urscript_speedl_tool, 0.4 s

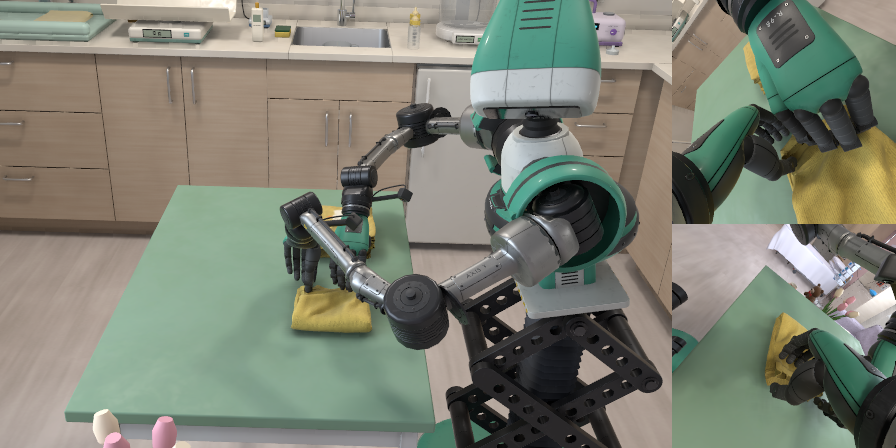R 66 818 1331, -1 99 -10, -13 -10 -99, 41, tips 15 19 125, 21 74 126, 4 75 126, -13 75 121, -28 77 109. L -35 820 1328, 0 99 -12, -1 -12 -99, 36, tips 14 -22 124, 21 -72 125, 4 -72 125, -12 -73 122, -28 -75 109. Base. Camera 850, 1 46 89, 100 -3 0

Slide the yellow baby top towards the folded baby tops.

speedl(in_tool([-0.003, -0.010, 0.019, -0.19, 0.03, 0.00]), a=5) # right
rq_move(130) # right
set_thumb([0.000, -0.007, 0.000]) # right
set_index([0.000, 0.006, 0.000]) # right
set_middle([0.000, 0.007, 0.000]) # right
set_ring([0.000, 0.006, 0.000]) # right
set_little([0.000, 0.006, 0.000]) # right
speedl(in_tool([0.000, -0.001, 0.018, -0.28, 0.00, 0.00]), a=5) # left
rq_move(146) # left
set_thumb([0.002, 0.006, 0.000]) # left
set_index([0.000, -0.004, 0.000]) # left
set_middle([0.000, -0.004, 0.000]) # left
set_ring([0.000, -0.004, 0.000]) # left
set_little([0.000, -0.004, 0.000]) # left
set_base([0.000, 0.000, 0.000])
